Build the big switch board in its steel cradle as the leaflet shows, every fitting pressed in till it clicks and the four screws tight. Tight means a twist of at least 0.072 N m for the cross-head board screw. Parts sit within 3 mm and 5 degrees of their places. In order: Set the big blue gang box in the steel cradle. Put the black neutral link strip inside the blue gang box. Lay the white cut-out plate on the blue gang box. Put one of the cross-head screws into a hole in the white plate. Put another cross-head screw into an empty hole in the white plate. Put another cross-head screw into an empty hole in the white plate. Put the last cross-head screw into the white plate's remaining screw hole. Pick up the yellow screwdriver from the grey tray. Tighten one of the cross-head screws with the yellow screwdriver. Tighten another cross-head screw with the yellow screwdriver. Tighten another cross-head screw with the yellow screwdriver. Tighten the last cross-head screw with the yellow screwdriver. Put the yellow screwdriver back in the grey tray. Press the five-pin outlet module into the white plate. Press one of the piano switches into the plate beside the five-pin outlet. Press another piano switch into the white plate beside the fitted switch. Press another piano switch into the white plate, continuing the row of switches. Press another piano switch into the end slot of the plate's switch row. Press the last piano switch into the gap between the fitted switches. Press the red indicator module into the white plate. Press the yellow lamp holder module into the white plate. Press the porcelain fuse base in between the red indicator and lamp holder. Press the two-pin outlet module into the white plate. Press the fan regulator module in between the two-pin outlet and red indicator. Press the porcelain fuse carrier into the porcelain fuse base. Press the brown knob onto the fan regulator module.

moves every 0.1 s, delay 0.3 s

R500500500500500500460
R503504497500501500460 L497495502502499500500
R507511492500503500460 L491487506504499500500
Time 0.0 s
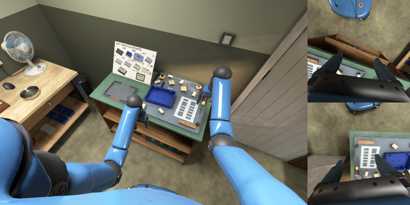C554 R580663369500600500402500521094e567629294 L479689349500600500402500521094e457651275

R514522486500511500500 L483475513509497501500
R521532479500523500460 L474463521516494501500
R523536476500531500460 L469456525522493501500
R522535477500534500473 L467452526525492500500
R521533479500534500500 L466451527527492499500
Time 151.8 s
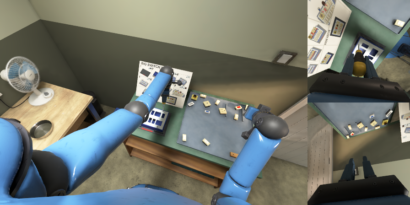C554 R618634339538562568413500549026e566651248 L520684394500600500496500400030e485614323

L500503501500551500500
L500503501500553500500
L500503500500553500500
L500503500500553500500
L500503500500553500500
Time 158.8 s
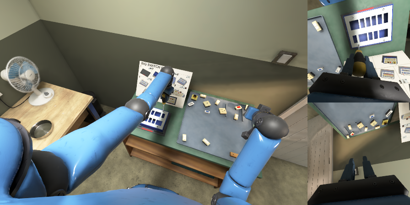C553 R618634340538562568413500549026e566651248 L521684395500600500433500574030e486611324

L500503499500553500500
L500503499500553500500
L500503499500554500500
L500503499500554500500
L499503499500553500500
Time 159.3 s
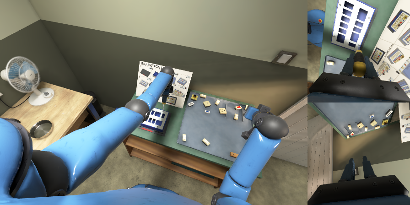C553 R618634340538562568413500549026e566651248 L521684394500600500527500596030e486612324

L499503499500553500500
L499503499500554500500
L499503499500550500500
L499503500499531500500
hold
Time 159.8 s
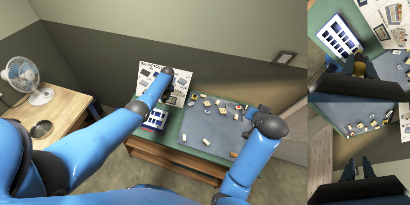C553 R618634340538562568413500549026e566651248 L521684394500600500596500528030e486613323

L500503499500502500500
L500503499500501500500
hold
hold
L499498499500496499500
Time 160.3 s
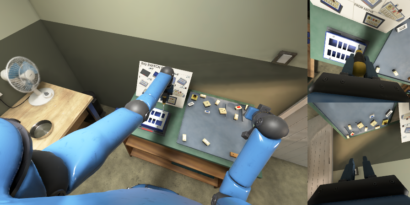C553 R618634340538562568413500549026e566651248 L520684394500600500598500481030e486613323

L499494499500488500500
L500494500500470500500
L501496500500453500500
L501499500500445500500
L501499500500444500500
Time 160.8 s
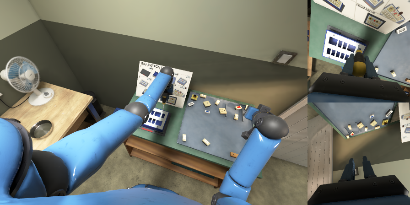C554 R618634339538562568413500549026e566651248 L520683393500600500599500489030e485614322

L500499500500444500500
L500499501500444500500
L500500501500444500500
L500499500500443500500
L499499500500443500500
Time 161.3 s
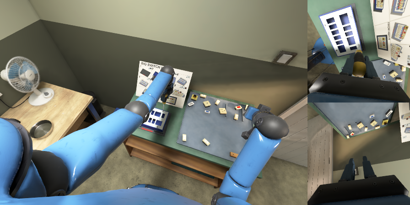C554 R618634339538562568413500549026e566651248 L521683394500600500563500578030e485613323

L499499500500444500500
L499499500500443500500
L500500500500443500500
L500500500500444500500
L499499500500444500500
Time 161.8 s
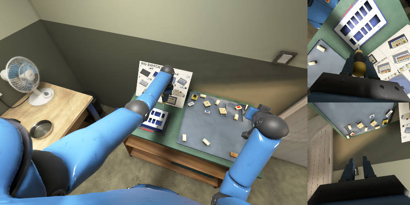C554 R618634339538562568413500549026e566651248 L520683394500600500460500592030e486613323

L499499500500444500500
L499500499500443500500
L499499499500443500500
L499499499500444500500
L500499499501444500500
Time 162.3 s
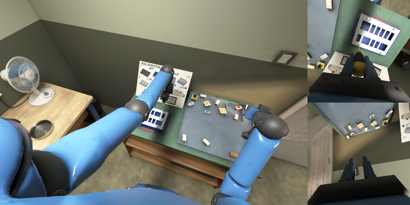C554 R618634339538562568413500549026e566651248 L520683394500600500400500508030e485612323

L500500499501443500500
L500500499500443500500
L500499500500447500500
L500502500500468500500
L500505499
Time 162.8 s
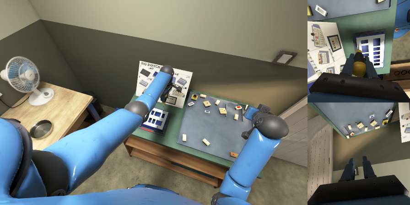C554 R618634339538562568413500549026e566651248 L520683394500600500447500415030e485614323

L500505499500498500500
L500504500500503500500
L499504500500523500500
L499504500500543500500
L500503500500551500500
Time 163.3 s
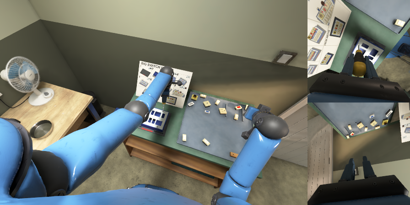C554 R618634339538562568413500549026e566651248 L520684394500600500495500400030e485613323

L500503500500553500500
L500503500500554500500
L500503500500554500500
L500503500500553500500
L500503500500553500500
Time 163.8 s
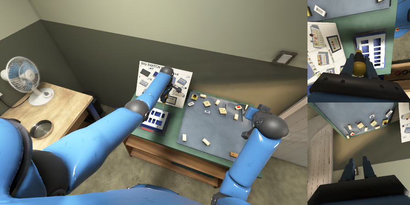C553 R618634340538562568413500549026e566651248 L520684394500600500429500429030e485612324

L500503500500554500500
L501503500500553500500
L501503500500553500500
L501503500500554500500
L500503499500554500500
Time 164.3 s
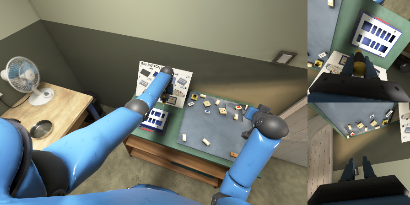C553 R618634340538562568413500549026e566651248 L520684395500600500403500522030e486612324

L500503499500553500500
L500503499500553500500
L500503499500554500500
L500503499500554500500
L500503499500553500500
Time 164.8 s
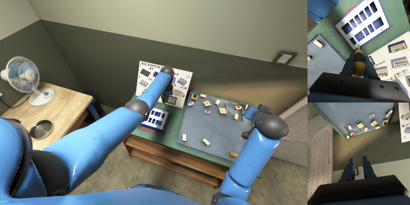C553 R618634340538562568413500549026e566651248 L521684394500600500467500594030e486612324

L500503499500554500500
L500503499500554500500
L500503499500553500500
L499503499500553500500
L499503499500554500500
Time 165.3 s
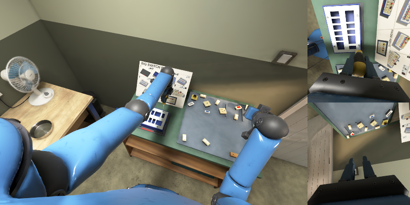C553 R618634340538562568413500549026e566651248 L521684394500600500563500578030e486612324

L499503499500550500500
L499503499500531500500
hold
hold
hold
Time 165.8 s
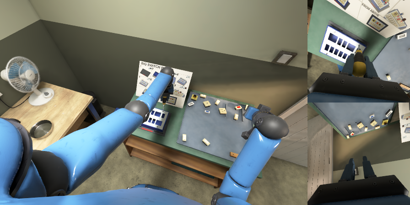C553 R618634340538562568413500549026e566651248 L521684394500600500599500490030e486613323

L500498500499496500500
L500494500499489500500
L500494500500472500500
L500496500500456500500
L500498499500450500500
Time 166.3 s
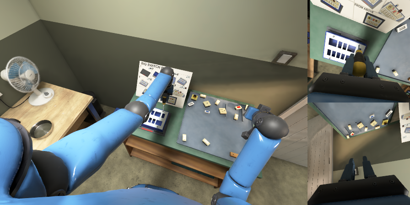C553 R618634340538562568413500549026e566651248 L520684394500600500599500483030e485614323

L501499500500448500500
L501500500500448500500
L500499501500448500500
L500500500500448500500
L500499500500448500500
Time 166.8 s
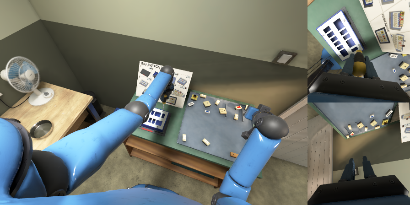C553 R618634340538562568413500549026e566651248 L521683394500600500581500558030e485613323

L500499500500448500500
L499499500500448500500
L499499500500448500500
L499500501500448500500
L500500501500448500500
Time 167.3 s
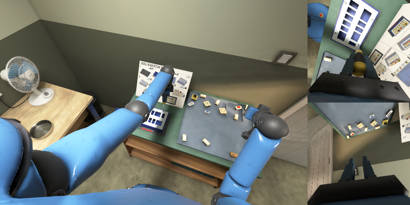C554 R618634339538562568413500549026e566651248 L521683394500600500495500600030e486613323

L500499500500448500500
L499499499500448500500
L499500499500451500500
L499503500500470500500
L500505500500490500500
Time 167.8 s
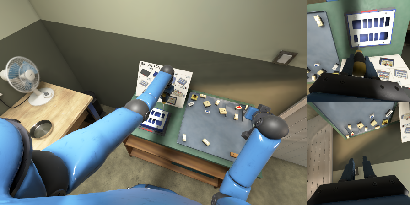C554 R618634339538562568413500549026e566651248 L520683394500600500413500550030e486612323

L500505500
L500504500500504500500
L500504500500522500500
L500504500500541500500
L500503500500550500500
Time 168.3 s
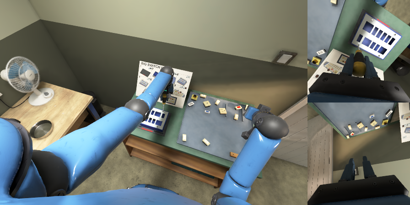C554 R618634339538562568413500549026e566651248 L520684395500600500400500505030e486612324

L500503499500552500500
L501503499500552500500
L501503499500552500500
L500503499500552500500
L500503499500552500500
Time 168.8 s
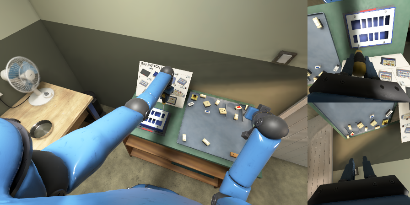C553 R618634340538562568413500549026e566651248 L520684395500600500428500569030e486611324

L500503499500552500500
L500503499500551500500
L500503499500551500500
L500503499500552500500
L499503499500552500500
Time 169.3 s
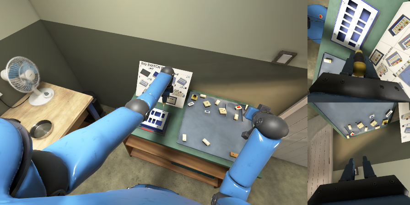C553 R618634340538562568413500549026e566651248 L521684394500600500517500598030e486612324

L499503499500549500500
L499503499500531500500
L500503500500512500500
hold
hold
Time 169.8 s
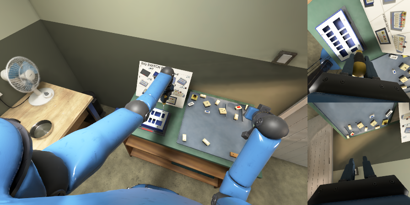C553 R618634340538562568413500549026e566651248 L521684394500600500590500543030e486613323

L500502500500496500500
L500500500500492500500
L500495499500493500500
L500489499500494500500
L500486500500481499500
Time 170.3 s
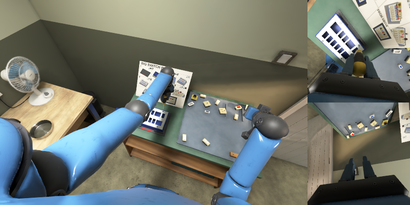C553 R618634340538562568413500549026e566651248 L521684394500600500593500537030e486613323

L498486501500465500500
L494488502500454500500
L491490504500449500500
L487495505500447500500
L485498506500446500500
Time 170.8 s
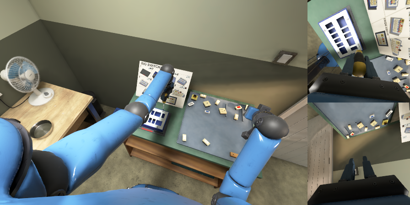C554 R618634339538562568413500549026e566651248 L520679394500600500575500566030e485614322

L485500506500446500500
L485499506500447500500
L485499505500447500500
L485499505500447500500
L485500505500447500500
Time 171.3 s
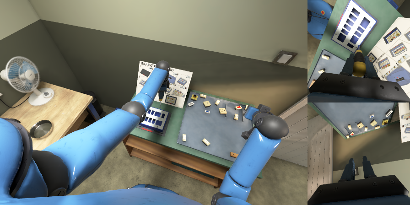C554 R618634339538562568413500549026e566651248 L514677397500600500483500599030e482615323

L484500505500446500500
L484500505500446500500
L485499505500447500500
L485499505500447500500
L485499504500446500500
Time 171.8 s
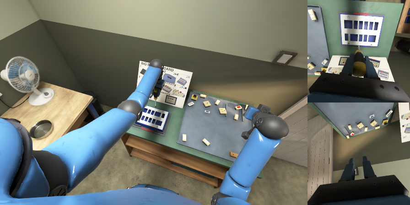C554 R618634339538562568413500549026e566651248 L505677400500600500407500536030e478615325

L485499504501446500500
L485499504501447500500
L485500505500447500500
L485500505500447500500
L486499504500447500500
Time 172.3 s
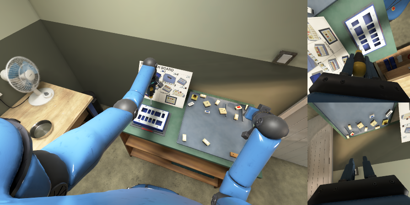C554 R618634339538562568413500549026e566651248 L497677403500600500421500438030e473615326

L487500504500450500500
L490501503500461500500
L495502501501474500500
L498501500501486500500
hold
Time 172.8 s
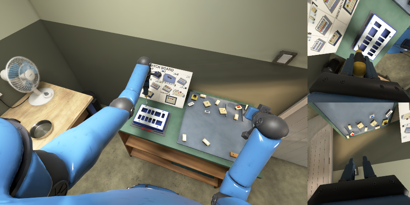C554 R618634339538562568413500549026e566651248 L489677405500600500510500400030e470614328

L500500500
hold
hold
hold
hold
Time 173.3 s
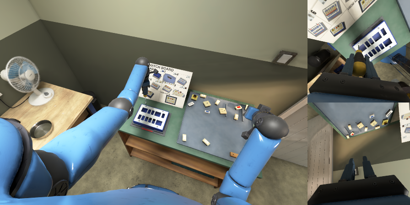C554 R618634339538562568413500549026e566651248 L487678406500600500534500406030e469615328

L500502499500510500500
L499504500499520500500
L499506500499522500500
L499505500500522500500
L499505500501523500500
L499506500500522500500
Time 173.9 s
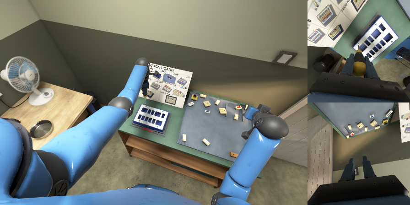C554 R618634339538562568413500549026e566651248 L487679406500600499515499401030e469614328

L499506500500513500500
L500504500
L500504499
L500505499500504500500
L500506500500523500500
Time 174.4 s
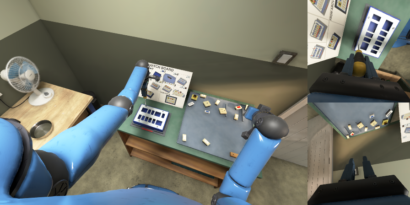C554 R618634339538562568413500549026e566651248 L487683406500600500482500402030e469613329

L500506501500542500500
L500506501499551500500
L501506501499553500500
L501506501500553500500
R500500501 L501506500500554500500
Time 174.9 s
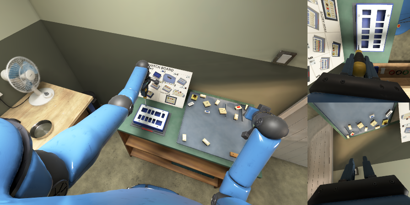C553 R618634340538562568413500549026e566651248 L487683407500600500441500419030e469612330

L501506500500554500500
L501506500500553500500
L501506500500553500500
L501506500500553500500
L501506499500553500500
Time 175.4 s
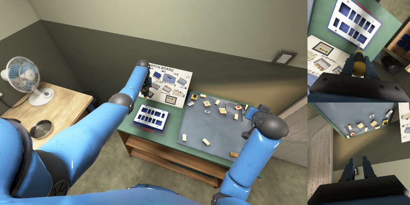C553 R618634340538562568413500549026e566651248 L487683407500600500400500508030e469611331

L501506499500554500500
L501506499500554500500
L501506498500553500500
L500506498500553500500
L500506498500554500500
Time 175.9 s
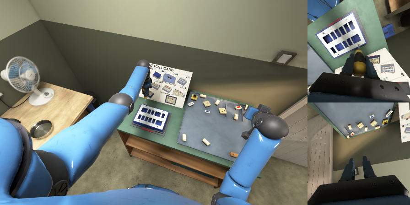C553 R618634340538562568413500549026e566651248 L488683407500600500455500589030e470611331

L500506498500554500500
L500506498500553500500
L499506498500553500500
L499506499500553499500
L499506499500554499500
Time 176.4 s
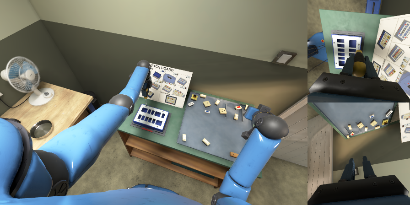C553 R618634340538562568413500549026e566651248 L488683406500600500552500585030e470612330

L499506499501550500500
L500506499501531500500
hold
L500506500
L500506500500500499500
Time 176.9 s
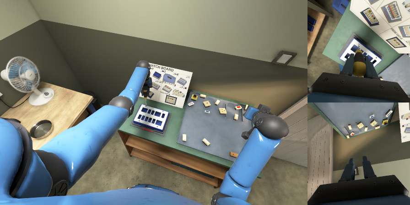C553 R618634340538562568413500549026e566651248 L488683406500600500600500507030e470613329

hold
L500505500
L500499500500496500500
L501494500500488500500
L502493501500469500500
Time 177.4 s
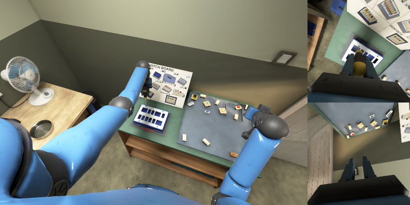C553 R618634340538562568413500549026e566651248 L488683406500600500600500503030e469614329

L502497500500452500500
L501499500500445500500
L501499500500444500500
L500499501500444500500
L500499502500444500500
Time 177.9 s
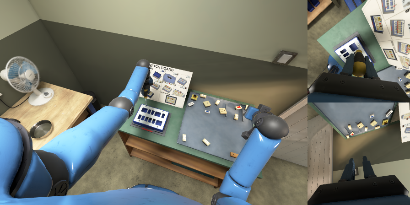C554 R618634339538562568413500549026e566651248 L488682405500600500583500555030e469614328

L500499502500444500500
L500499501500444500500
L499500501500444500500
L499500501500443500500
L498499500500443500500
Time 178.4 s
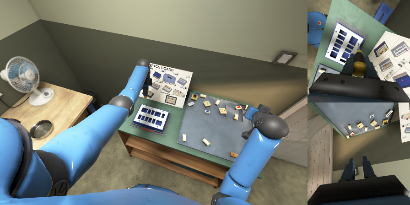C554 R618634339538562568413500549026e566651248 L488681406500600500491500600030e470613329

L498499500500444500500
L498499500500444500500
L498499500500444500500
L498500499500443500500
L499500499500443500500
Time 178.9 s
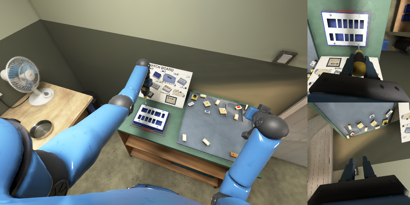C554 R618634339538562568413500549026e566651248 L488681407500600500408500538030e469612329

L499499499500444500500
L499499498500444500500
L499500498500443500500
L499500498500443500500
L500499498500444500500
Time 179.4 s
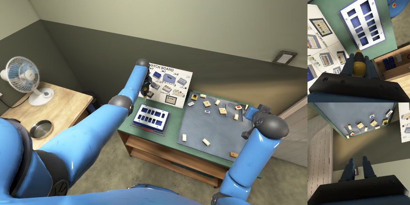C554 R618634339538562568413500549026e566651248 L487681406500600500423500436030e469612329

L500499498500448500500
L500502499501467500500
L500505500
L500506500
L500504500500504500500
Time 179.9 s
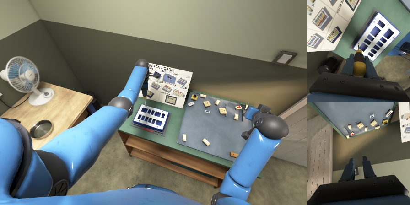C554 R618634339538562568413500549026e566651248 L487681406500600500514500401030e469614328

L500502500500522500500
L500502501500542500500
L500502501499551500500
L499501502500553501500
L499500501500553501500
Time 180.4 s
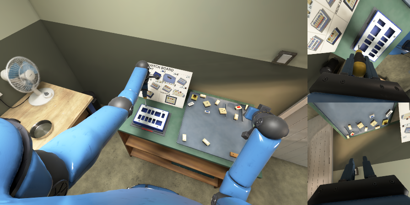C553 R618634340538562568413500549026e566651248 L487683406500600501494501400030e469614329

L500500501501552500500
L500500501501553500500
L501500502501553501500
L501500502500553501500
L501500502500552500500
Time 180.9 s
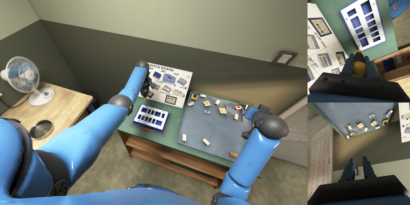C553 R618634339538562568413500549026e566651248 L487684406501600500412500452030e469612330

L502500501501552500500
L502500500501553500500
L502500500501553500500
L502500500501552499500
L502500500501553499500
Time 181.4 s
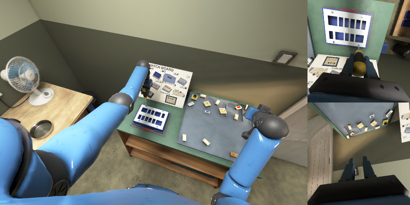C554 R618634339538562568413500549026e566651248 L488684406499600499413500549030e470610330

L502500499500553499500
L502500499500553499500
L501500499500552499500
L501500498500552499500
L500500498500553499500
